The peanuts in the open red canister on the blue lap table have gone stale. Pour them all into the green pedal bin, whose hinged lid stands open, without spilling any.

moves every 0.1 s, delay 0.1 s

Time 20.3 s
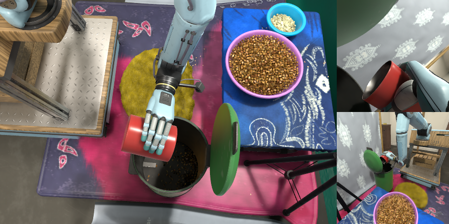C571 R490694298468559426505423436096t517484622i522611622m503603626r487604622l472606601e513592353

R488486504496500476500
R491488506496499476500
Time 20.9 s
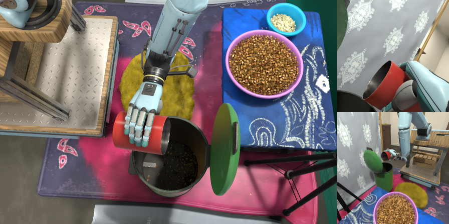C571 R488688302493563423477423440096t517484622i522611622m503603626r487604622l472606601e512587355

R532506554498493476500
R536509557499492477500
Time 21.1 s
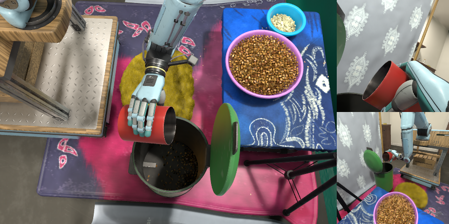C571 R493688312506561421466427441096t516484622i522611622m503603626r487604622l472606601e513588363

R539513557499491477500
R540516556500490478500e505509541
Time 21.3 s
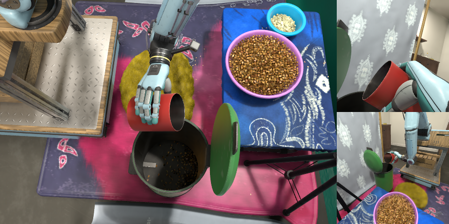C571 R498689318515560421460431440096t516484622i522611622m503603626r487604622l472606601e514589366

R540520552500490477500e505513539
R539522548501490477500e504515536
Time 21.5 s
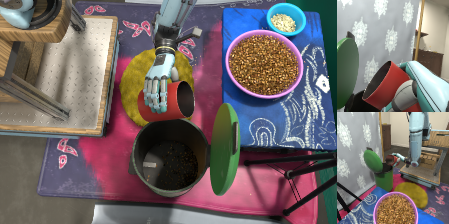C571 R505691328527557422455436438096t516484622i522611622m503603626r487604622l472606601e515592374

R539524542502490477500e503517533
R539525536503489478500e503517527
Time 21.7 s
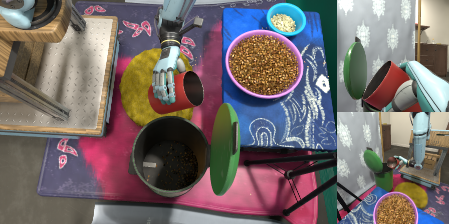C571 R513695338541551425449444434096t516484622i522611622m503603626r487604622l472606601e517598382

R538527528503489478500
R537528521503489478500
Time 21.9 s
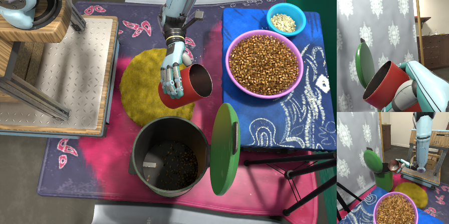C571 R518698343549548427447450431096t516484622i522611622m503603626r487604622l472606601e517600385

R536529513504490477500t502537506
R536529506505490478500
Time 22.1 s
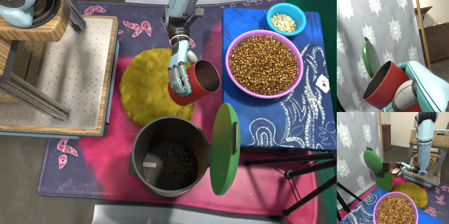C571 R525701347559542431446458427096t516484622i522611622m503603626r487604622l472606601e518605388

R537528498506490478500
R537529492507489478500
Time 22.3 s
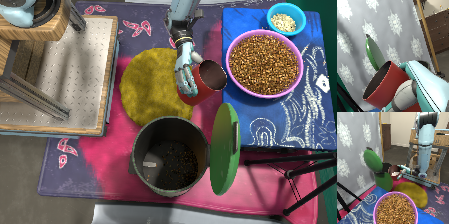C571 R531706348568535436445467423096t516485622i522611622m503603626r487604622l472606601e519610390

R539528484507489478500
R541528477507489479500
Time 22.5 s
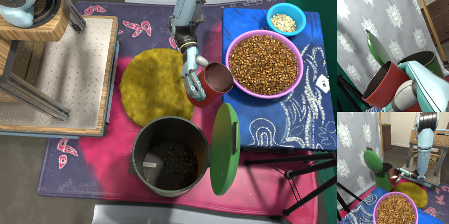C571 R537710348575529441446477419096t516485622i522611622m503603626r487604622l472606601e519614390

R545527468507490481500
R549525461507491485500
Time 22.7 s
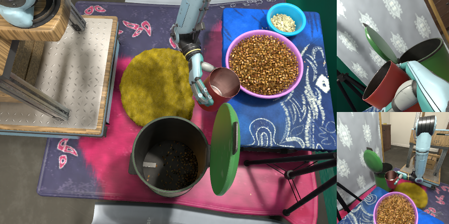C571 R544714345582521447449487415096t516485622i522611622m503603626r487604622l472606601e520619388

R550522457505493490500
R548519456503496494500
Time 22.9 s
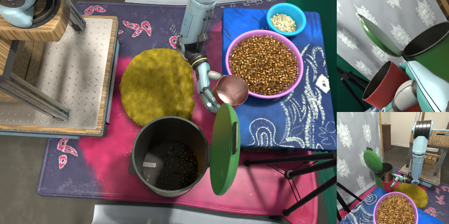C571 R554719338587513453453497412096t516485622i522611622m503603626r487604622l472606601e520626383

R541517461
R533516468
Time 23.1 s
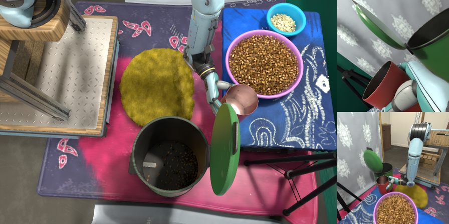C571 R562721331589511455455500411096t516485622i522611622m503603626r487604622l472606601e521629379

R524516477
R516516484
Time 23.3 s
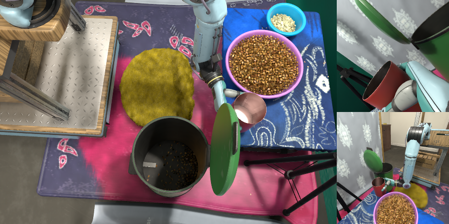C571 R566723327589510456455500411096t516485622i522611622m503603626r487604622l472606601e521631377

R509514491
R505510496
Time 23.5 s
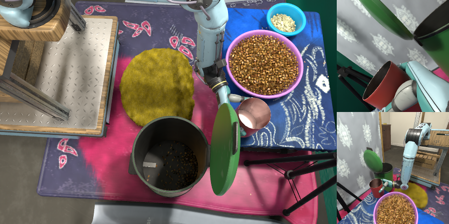C571 R569725324589510455455500411096t516485622i522611622m503603626r487604622l472606601e520634375

R503506499
hold
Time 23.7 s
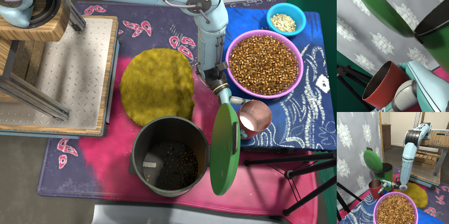C571 R570727323589510455455500411096t517485622i522611622m503603626r487604622l472606601e520635375

hold
hold
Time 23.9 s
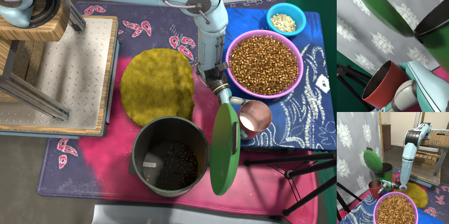C571 R570727323589510455455500411096t518485622i522611622m504603626r487604622l472606601e520636375

R501505500t500518504i499490503m500493500r500498500
Rt499500500i499500500m499500500r499500500
R501504500501499500500t500499500i500501500m500501500r500501500l500501500
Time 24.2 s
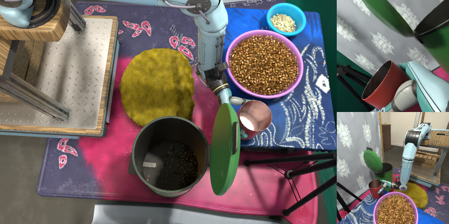C571 R570727323589511455455499411096t518484622i522612622m504602626r487604622l472606601e520636375

R501503500r500502500l500501499
Rt501502500i500501499m500501500l500502499
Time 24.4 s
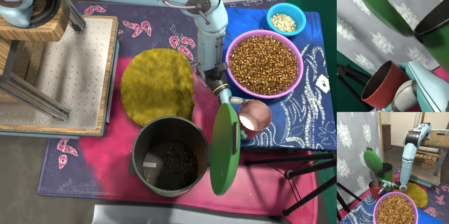C571 R570728323589511456456500410096t517480620i522613621m504604626r487605622l472606600e520636375

Rt501502500i500502499m500501500r500502500
R501503500500500500500t501498498i499504497m500506498r500505497l500505497
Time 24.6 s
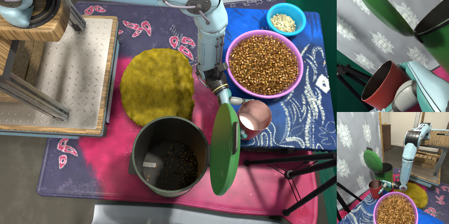C571 R570728323589511456456500410096t517481620i522613621m504604626r487606622l472607600e520636375

Rt499495496i499509494m500510495r500509495l500506495
Rt498495496i499508494m500509495l500505496
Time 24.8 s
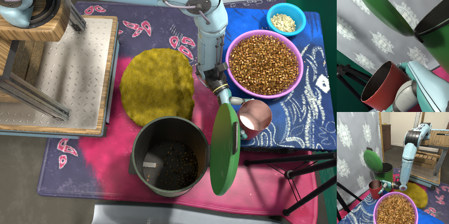C571 R570728323589511456456500410096t518480619i522614621m504607625r487608620l472610598e520636375

Rt499499499i500505497l500502498
Rt499501501i500502499l500500501
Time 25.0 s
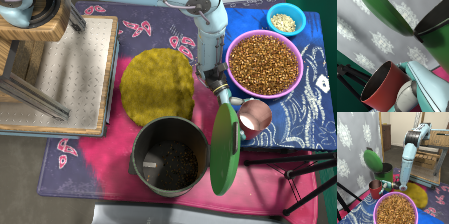C571 R570728323589511456456500410096t516477617i521617619m504614621r487615617l472613595e520636375

Rm500501499
R499501501t499499499i500502498m500503498r500503498l500502499
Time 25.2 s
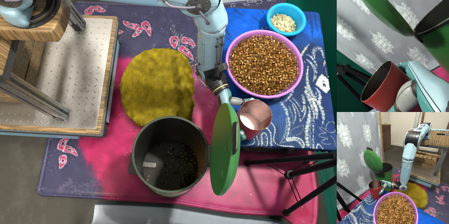C571 R570728323589511456456500410096t516478618i521617619m504614621r487615617l472613596e520636375

R496499504t501495497i500503496m500507496r500507495l500505496
R490496509t500493495i500508493m500509493r500508494l499506494
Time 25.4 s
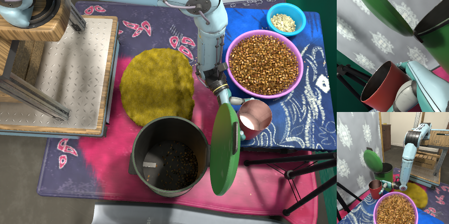C571 R570728323589511456456500410096t516477617i521617619m504616619r487616616l472614595e520636375

R483492517t498493496i500507494r500507495
R479488525t499496497i500504496l499504496
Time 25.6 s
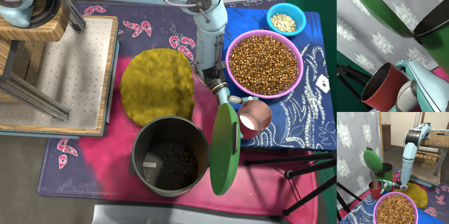C571 R568727325589511456456500410096t516472614i521622615m504622615r487622612l471617593e520635375

R476485531
R476484535t500499499
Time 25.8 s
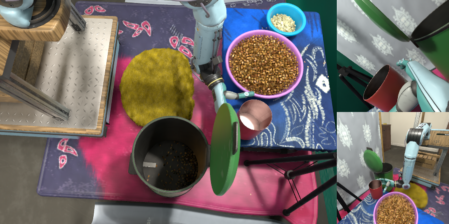C571 R565724329589511456456500410096t515470613i521624613m504624613r487624610l471618592e520632377

R478483537
R481484537
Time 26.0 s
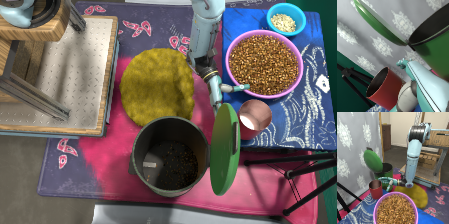C571 R560721335589511456456500410096t515470612i521624612m504624613r487625610l471620590e521629380

R485486534
R489489528
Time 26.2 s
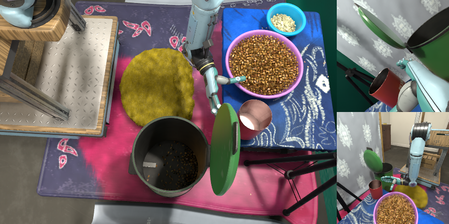C571 R557718341589511456456500410096t515469612i521624612m504624613r487625610l471620590e520626384

R493493520
R497496512
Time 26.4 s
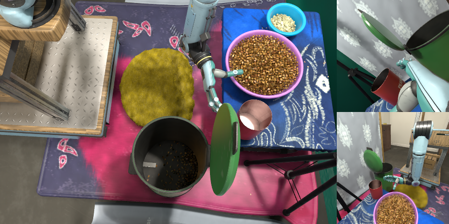C571 R555716345589511456456500410096t515469612i521624612m504624613r487625610l471620590e520623387

R499499506
hold
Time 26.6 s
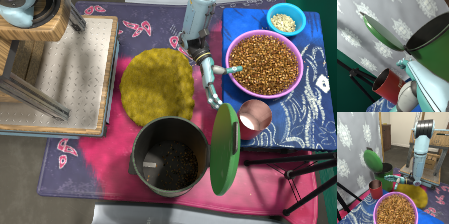C571 R555715347589511456456500410096t515469612i521624612m504624613r487625610l471620590e520622388

R500502501
hold
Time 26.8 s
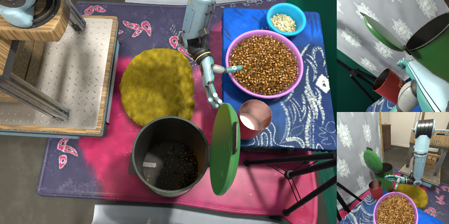C571 R555715347589511456456500410096t515469612i521624612m504624613r487625610l471620590e520622388

hold
hold
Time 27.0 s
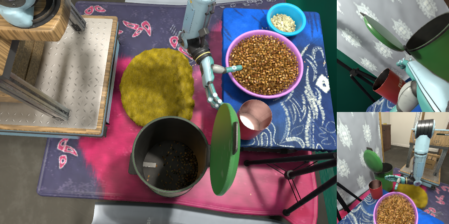C571 R554715348589511456456500410096t515469612i521624612m504624613r487625610l471620590e520622389

hold
hold
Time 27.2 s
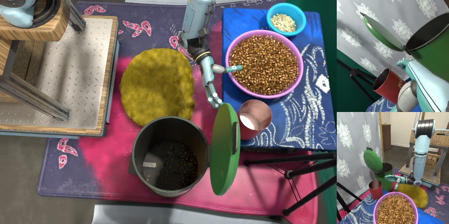C571 R554715348589511456456500410096t515469612i521624612m504624613r487625610l471620590e520622389

hold
hold
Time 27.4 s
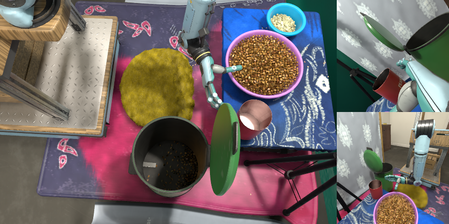C571 R554715348589511456456500410096t515469612i521624612m504624613r487625610l471620590e520622389

done
